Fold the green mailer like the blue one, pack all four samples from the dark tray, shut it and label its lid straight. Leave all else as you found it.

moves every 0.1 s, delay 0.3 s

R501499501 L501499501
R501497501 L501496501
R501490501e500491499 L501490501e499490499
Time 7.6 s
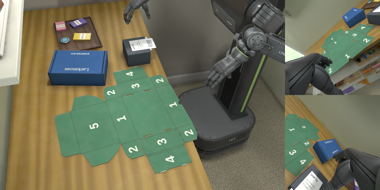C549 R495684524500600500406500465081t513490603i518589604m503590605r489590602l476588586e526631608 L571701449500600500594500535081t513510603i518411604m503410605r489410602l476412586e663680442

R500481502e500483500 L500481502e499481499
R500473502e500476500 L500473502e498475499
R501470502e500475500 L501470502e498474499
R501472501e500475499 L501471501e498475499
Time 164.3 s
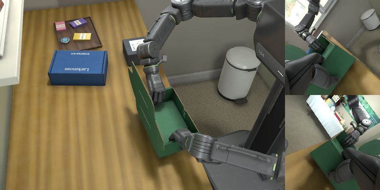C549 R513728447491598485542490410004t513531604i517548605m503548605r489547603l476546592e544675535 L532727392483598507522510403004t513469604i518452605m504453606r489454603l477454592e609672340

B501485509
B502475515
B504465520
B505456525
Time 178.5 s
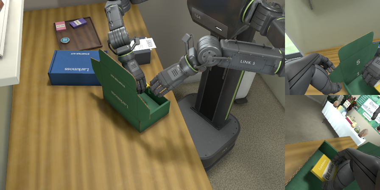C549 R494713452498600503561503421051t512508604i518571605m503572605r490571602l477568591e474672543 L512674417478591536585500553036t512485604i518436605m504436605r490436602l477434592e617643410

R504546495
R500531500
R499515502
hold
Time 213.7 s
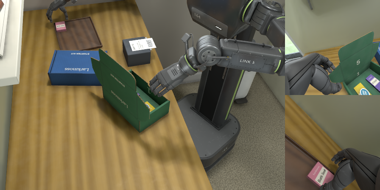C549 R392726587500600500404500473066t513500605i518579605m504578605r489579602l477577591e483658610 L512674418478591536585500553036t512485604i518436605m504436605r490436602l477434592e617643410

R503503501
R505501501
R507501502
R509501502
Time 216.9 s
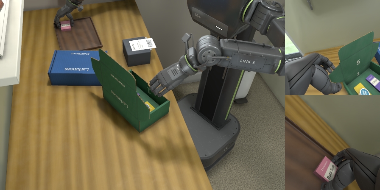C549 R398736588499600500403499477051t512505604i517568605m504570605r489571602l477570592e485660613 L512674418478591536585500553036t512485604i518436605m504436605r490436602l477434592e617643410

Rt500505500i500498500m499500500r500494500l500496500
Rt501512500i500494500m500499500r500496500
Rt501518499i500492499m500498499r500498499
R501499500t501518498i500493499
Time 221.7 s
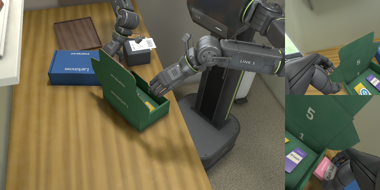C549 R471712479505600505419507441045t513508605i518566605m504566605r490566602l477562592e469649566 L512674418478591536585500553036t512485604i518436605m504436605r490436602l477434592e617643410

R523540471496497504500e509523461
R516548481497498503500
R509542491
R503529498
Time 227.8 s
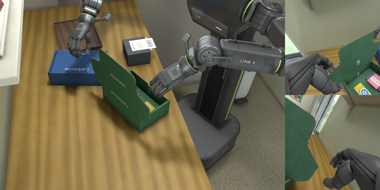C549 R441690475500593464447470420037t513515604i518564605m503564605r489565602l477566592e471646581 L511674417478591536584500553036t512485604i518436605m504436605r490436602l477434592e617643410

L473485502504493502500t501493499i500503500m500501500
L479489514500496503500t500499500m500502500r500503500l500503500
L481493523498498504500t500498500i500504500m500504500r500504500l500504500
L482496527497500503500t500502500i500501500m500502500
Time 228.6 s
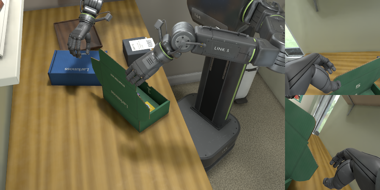C549 R441690475500593464447470420037t513515604i518564605m503564605r489565602l477566592e471646581 L490664421470587540577498564027t513480604i518441605m504440605r490441602l477439592e598637413

L494515512496500505500t500496500i500504500m500504500l500505500
L498507507496500504500t499498500i500503500r500505500l500505500
L501502503497500504500t499501502i500501501m500503501r500505500l500505500
L502500502497500504500t499498501i500503501m500504501r500505500
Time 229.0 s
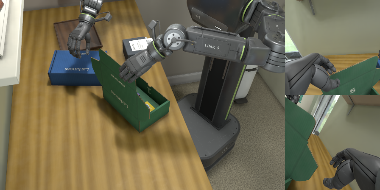C549 R441690475500593464447470420037t513515604i518564605m503564605r489565602l477566592e471646581 L485669428464586535576505564016t513473603i517446604m504442604r490443602l477442592e594638414

L502499501497500504500t500497500i500504500m500504500r500505500l500505500
L502499500497500504500t500495500i500505500m500505500r500505500l500505500
L502499500497500503500t500495500i500506500m500505500r500505500l500505500
L502500501496500504500i500505500m500505500r500505500l500505500
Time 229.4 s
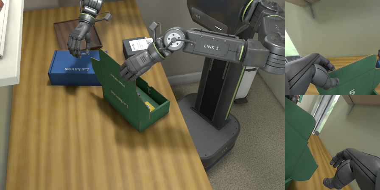C549 R441690475500593464447470420037t513515604i518564605m503564605r489565602l477566592e471646581 L484671429460586531576512564012t512472605i518448606m504447606r490450602l477448592e594639413

L504501503493500508500t500495500i500506500m500505500r500505500l500505500
L506501504490500512500i500503500m500505500
L507502506488500514500t500498499i500503499e511515495
L508504506487500515500t501490496i499508497m500501499r500502499l500503500e511518495
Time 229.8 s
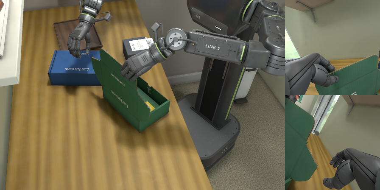C549 R441690475500593464447470420037t513515604i518564605m503564605r489565602l477566592e471646581 L485671429455585528575519563002t513468605i518454606m504452605r490455602l477454592e596640413

L508506507486500516500t502480492i499511495m500502498r500503499e510524495
L508508507486500516500t502474488i499513494m500503497r500503498e510528495
L508510506486500516500i499512494r500502499
L506512505486500516500t501476489
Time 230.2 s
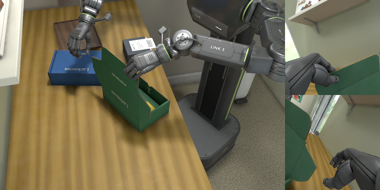C549 R441690475500593464447470420037t513515604i518564605m503564605r489565602l477566592e471646581 L486671430441579515570541559000t513469605i518455606m504456605r490458602l477457592e600644411

L503515503486500516500l500502499
L501517501487500516500t499480491i498516493m500505498r501504498l501503499
L499521499487500516500t500481491i498516494m500504498r501503499l501503499
L497524498487499516500e498539505
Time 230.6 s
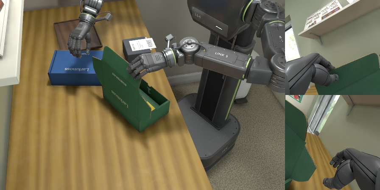C549 R441690475500593464447470420037t513515604i518564605m503564605r489565602l477566592e471646581 L489672432426567503559564549000t515464604i518453606m504455604r489458602l477457592e603654410

L495527496487499516500e495539507
L494528496488499515500e495537508
L494528495488499515500e493537510
L494526495489499515500e492534511
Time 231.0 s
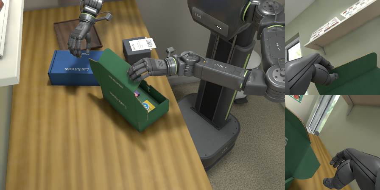C549 R441690475500593464447470420037t513515604i518564605m503564605r489565602l477566592e471646581 L488677432414550493544582536000t515462603i517452607m503453605r489454604l476455593e604667410

L496520497492500510500t502479490i500512495l501505498
L499511499498500504500
L505498504505500496500t503477489i500510496m501505498
L509489508510500491500
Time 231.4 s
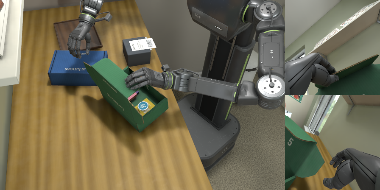C549 R441690475500593464447470420037t513515604i518564605m503564605r489565602l477566592e471646581 L486683430406533486529593523000t514466604i517455606m503453605r489453604l476454593e603679413

L512484510513500488500
L512484511514500486500
L511485510514500486500
L511487510513500486500e505471493
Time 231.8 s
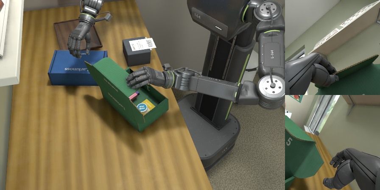C549 R441690475500593464447470420037t513515604i518564605m503564605r489565602l477566592e471646581 L488682431407535487531592525000t514466604i518456606m504454605r489453604l476454593e603679413

L510488509513500486500
L509490508512500487500t502483493i499508497m500503499r501505498l501503499
L506493505509500491500t501494498i500503499m500501500r500501499l500501500
L503496502505500495500t500501500i500499500m500499500r500499500l500499500
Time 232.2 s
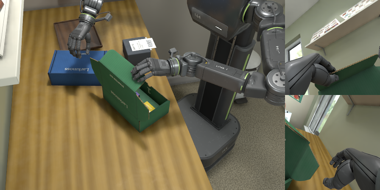C549 R441690475500593464447470420037t513515604i518564605m503564605r489565602l477566592e471646581 L492678435414550493545581537000t514466604i518455606m504454605r489454604l476455593e606670411

Lt500502500m500498500r500498500l500498500
L500498500502499499500i500498500m500498500r500497500l500498500
L500498500502499499500t500502500i500498500m500497500r500497500l500496500
L503496500502500498500l500497500
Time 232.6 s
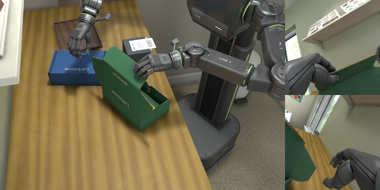C549 R441690475500593464447470420037t513515604i518564605m503564605r489565602l477566592e471646581 L494676437421562499555570545000t515467605i518454606m504454605r489454604l476455593e607663409

L516487500505500494500t499507500i500492499m500493500r501491499l500492500
L530477497508500490500t499512500i500487499m500488500r501491499l500487499
L537480485511500487500t499515500i500485499m500487500r501488499l500487499
L536490473512500486500r500491499l501491499e541474503
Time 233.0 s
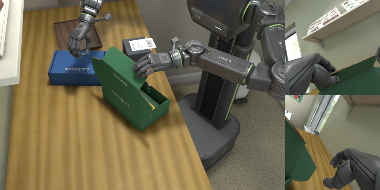C549 R441690475500593464447470420037t513515604i518564605m503564605r489565602l477566592e471646581 L494675436423564501556567548005t514469605i518452606m504450605r489450604l476451593e607662409

L531500461513500486500r500493499l501493500e539479505
L526505453511500486500
L518507449505501486500r500499500l500497500
L508509449498502487500
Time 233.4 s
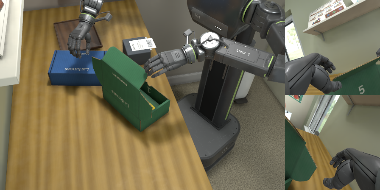C549 R441690475500593464447470420037t513515604i518564605m503564605r489565602l477566592e471646581 L505670432433573508565553554032t513483605i518438605m504438605r490439603l477438592e619653409

L496511450493503487500
L485513451490504487500
L477517456489504487500
R500500499 L473522464489504488500e457495497
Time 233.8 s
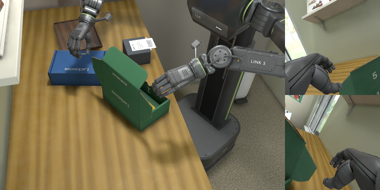C549 R441690475500593464447470420037t513515604i518564605m503564605r489565602l477566592e471646581 L512673411448584514574536556036t513485605i518436605m504437605r490436602l477434592e628648410

R495499488498500501500 L474532480491507493500e463502498
R491498477497501501500 L478538493494510499500
R492498479497501501500 L486530501496509502500
R497499488 L494516502
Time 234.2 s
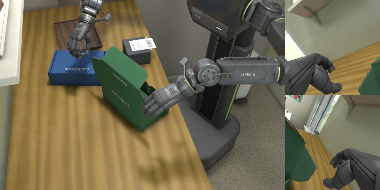C549 R441690475500594465447470420037t513515604i518564605m503564605r489565602l477566592e471646581 L505679397461592507582531549036t513485605i518436605m504437605r490436602l477434592e617646410

R500499498499500501500
hold
R501499502
hold
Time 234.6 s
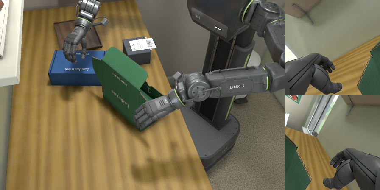C549 R437690467499592462447467422036t513515604i518564605m503564605r489565602l477566592e470646575 L499690395462592505586533538036t513485605i518436605m504437605r490436602l477434592e610649409

hold
L500500501
L500500502
hold
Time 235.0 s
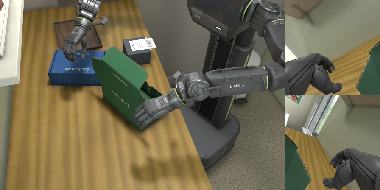C549 R437690468499592462447467422036t513515604i518564605m503564605r489565602l477566592e470646575 L499690395462592505586534538036t513485605i518436605m504437605r490436602l477434592e610649409

hold
hold
hold
R506514497493497503500 L501514508498501507500
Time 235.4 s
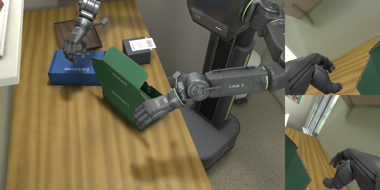C549 R437690468499592462447467422036t513515604i518564605m503564605r489565602l477566592e470646575 L498690395462592505586534538036t513485605i518436605m504437605r490436602l477434592e610649409

R514526495487494506500 L503526517495502513500
R525524498485496507500 L506523528494500515500
R531510503486502507500 L508509533495496514500
R532499508487510507500 L511499533495489514500
R530496510488515506500 L512496530495485513500
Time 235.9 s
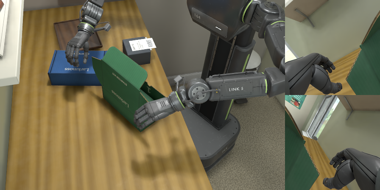C549 R440696466496588453452457423036t513515604i518564605m503564605r489565602l477566592e470651576 L498696399453588502583543536036t513485605i518436605m504437605r490436602l477434592e612654409

R531496504489515501500 L506496531500485511500
R531497495492511495500t508502501 L498498531506489507500t509498501
R524500488497504488500t509503501 L491501525512496501500t510498500
R516502485502496484500t508502500 L487502517516504497500t508498500
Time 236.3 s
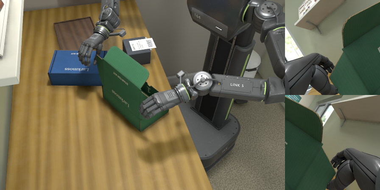C549 R450696468483580442448443436038t505513604i518564605m503564605r489565602l477566592e472669583 L502696409440580490570557543038t505487604i518436605m504437605r490436602l477434592e619670410

R511502485505490482500t507502500 L486502511517510494500
R510501488505486484500t506501500 L489501510516514494500
R512499495503487488500 L495500512511514496500
R514500502501489493500 L501501515507512498500
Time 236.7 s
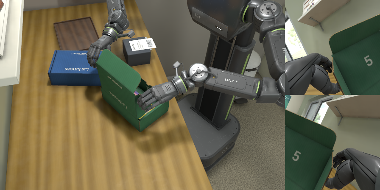C549 R458696465490579440439447441036t512515605i518564605m503564605r489565602l477566592e472674581 L500696417439579497566553553036t513485604i518436605m504437605r490436602l477434592e616674411

R520503512498493501500i501499500 L512503521499507502500i501500501
R524506520496496508500t503505500 L521507525493504505500e519511503
R527512524494498513500 L526512526487502507500
R526516523494499515500 L525516525485502507500
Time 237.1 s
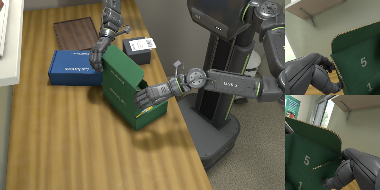C549 R463697462513581443442460429039t514513605i517564605m503564605r489565602l477566592e471668579 L498697422446581520578540548036t514485604i517436605m504437605r490436602l477434592e614669410

R522520520498496514500e509516518 L521520522487504503500t502500501
R519522516502492511500t501502500e505504512 L518522518489508498500t501500501
R515522512507487508500 L513522514492514493500t500501501i500502500
R512524509510484505500t499501500 L509520512494517491500t499501500i501504500
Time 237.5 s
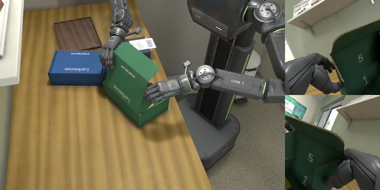C549 R472701470502579439452447430036t515516605i518564605m503564605r489565602l477566592e474674587 L507701430439579510575553539036t514484604i518435606m504437605r490436602l477434592e622675411

R508524505508488503500 L505515508497513492500t498501500i502507500
Rt499501499i500496499 L501508503t498500499i502508499
R498501500499501500500t499501499 L497497499501497502500t498500499i501509499
Rt499500499i500493499 Li501510499
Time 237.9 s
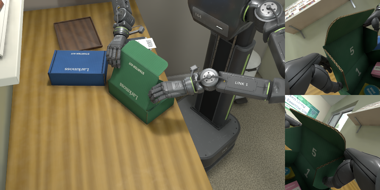C549 R477704474504584446469450419037t515516605i518567606m503564605r489565602l477566592e474670591 L512708434446584511583551521039t514485605i517431606m504437605r490436602l477434592e625674412

Ri500492500 Li500510499
R499502501498501501500t500501500
Ri500495500 Lt501500500
Li500501500
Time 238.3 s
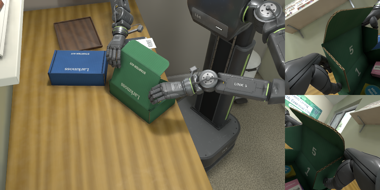C549 R477703474506585447469452418038t513515604i518566605m503564605r489565602l477566592e474667590 L511708434446583511583551522036t512485604i518437605m504437605r490436602l477434592e625674412

R500500500500500499500 L501500500501500499500t502499501
R497500498500499493500i499496499 L500499500506500498500i500499500
R493499496500498487500 L498497499512499497500t502498501i500498500
R493498496500499487500t501501501 L497497500513494497500
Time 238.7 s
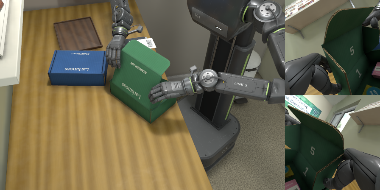C549 R476704474506584446469451419037t512515604i518563605m503564605r489565602l477566592e474668591 L511708434446583511583551522035t512486604i518441605m504437605r490436602l477434592e626674412

R494497497501502491500i500498500 L497497502510488497500i500497500
R498498499502503495500 L498498506507483498500t503499500
R499498501502504497500t502502500 L498497507505481499500
R500499501i500500501 L499497506503486499500t504499499
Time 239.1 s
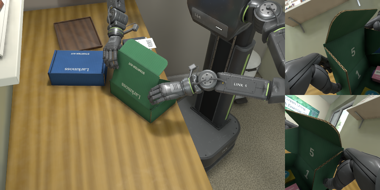C549 R474703473518583447464455418036t512514604i517561605m503564605r489565602l477566592e473665589 L511707434448583519584545532035t511485605i518439605m504437605r490436602l477434592e625672411

Ri500501500
hold
Ri501501500 Lt505498500
hold
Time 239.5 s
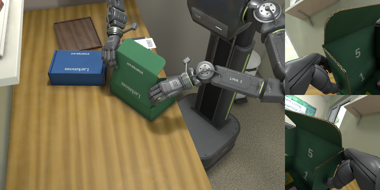C549 R474703473519583448459458419035t512515605i517562605m503564605r489565602l477566592e473664588 L510707435447584514577540550036t511485605i518437605m504437605r490436602l477434592e622677412

hold
Ri500501500 Lt505498500
Lt505498500
R502500501499500501500t502500500 L501500501499499502500
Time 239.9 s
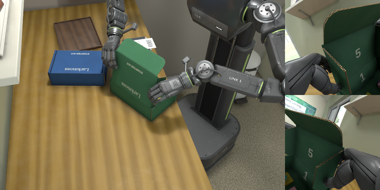C549 R474703473519583448459458419036t512515605i518563606m503564605r489565602l477566592e473664588 L510707435447584514576540551036t512486604i518437605m504437605r490436602l477434592e621677412

R504502503495500504500 L502501503495499505500t505498500
R506504504491500507500 L503502505491500508500
R506506504489500510500 L502503505489500510500e504514506
R505506503488500511500 L501504504488500511500e504515506
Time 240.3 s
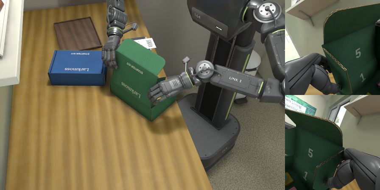C549 R474703473518583447459458419036t512515605i518564605m503564605r489565602l477566592e473664589 L510707435446583513576541551036t513486604i518437605m504437605r490436602l477434592e621677412

R502507501488501511500 L499505501488500511500t503497500
R500508498488501511500 L498507498488500511500
R497509495487500511500i500499500 L495507495488500511500
R496509495488500510500t501501499 L494506494489499511500t502498500
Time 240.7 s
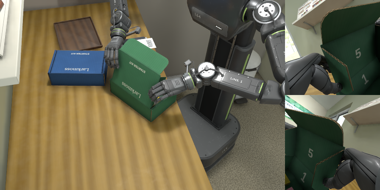C549 R475704474510578438464445424037t513514605i518564605m503564605r489565602l477566592e476673592 L510707436438578504571554545037t514486604i518437605m504437605r490436602l477434592e623682414

R497507497492501507500 L496504496t501499500
Rt501502499 L498502499496500504500
R500501499 L500501500i499500500
Rt500503500 Lt500499500
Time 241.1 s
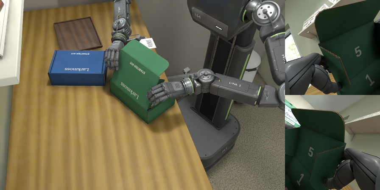C549 R474707472500568427473429434038t513513604i518564605m503564605r489565602l477566592e481687594 L508710434427568492562570535035t514484604i518436605m504437605r490436602l477434592e624688417

hold
Lt501500500i500500501
Rt500504501 Lt501500500
Lt501500500
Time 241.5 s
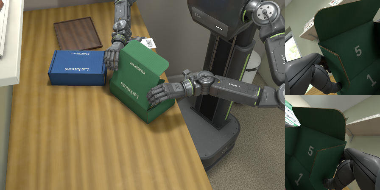C549 R473708472498567426474428436038t513513604i518564605m503564605r489565602l477566592e483690594 L508710434426566491560572534035t514484604i517436605m504437605r490436602l477434592e624690417

R501500500 L501500501
R504503503500503501500i499499499 L502501503500499499500t501500500i501501500
R506505506501506500500 L503502504
R507506507501506500500t501503500 L504503506500499498500i501501499
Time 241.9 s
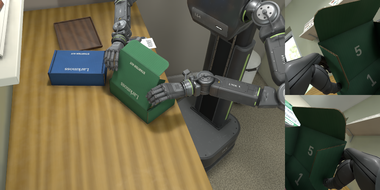C549 R473708472498567426474428436037t512514605i518564605m503564605r489565602l477566592e483691594 L508710434426566491560572534036t513485604i517436606m504437605r490436602l477434592e624690417

R506507507502504500500 L505505506501499498500i500501499
R506508506502502500500i501500501 L506506507501499497500
R505509506502500500500t502500500 L505507505501499497500t503501501
R504506504502500500500 L503505504500499498500
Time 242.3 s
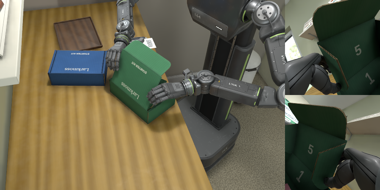C549 R475709474494568427470429436034t512517605i517563604m503564605r489565602l477566592e485692595 L509711435427568491561571535035t512484604i518437605m504437605r490436602l477434592e625690418

R502503502501500500500t502499499 L502502502
Rt503499500 Lt503501500
Rt503498500
hold
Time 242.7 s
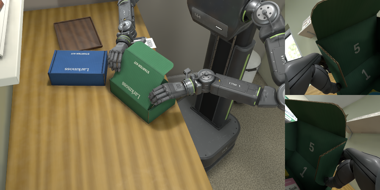C549 R476712476494570428469430435035t512517605i518564605m503564605r489565602l477566592e486693597 L510713436429570491563569536036t512485605i518436605m504437605r490436602l477434592e625690418

R501500500501498500500 L501500501501502499500t503501500
R501500501503493498500t502499500 L501500501502508498500
R500500502504488496500t502499500 L502500500504514496500
R500500503505484495500i500498499 L503499500505518495500
R500500504507485495500 L504499500505518493500
R501500505509489497500t501500500i500497499 L505499502503516491500
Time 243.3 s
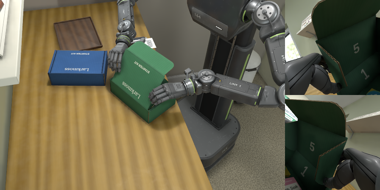C549 R476712476497571429471432433037t513515604i518565606m503564605r489565602l477566592e484691597 L511713437430571494565567535036t513485605i518436605m504437605r490436602l477434592e625689417

R503501507512495499500 L505499503501513489500t501500500
R506503508514501502500t499502500i500498500r500497500l500497500 L505501506498509486500i500503501
R506505509515505504500t499508499i500496500m500498500r500495500l500495500 L505502507496506485500e484464489
R505504506511504503500t500514498i500493500m500497500e494476492 Lt500499499e487475493
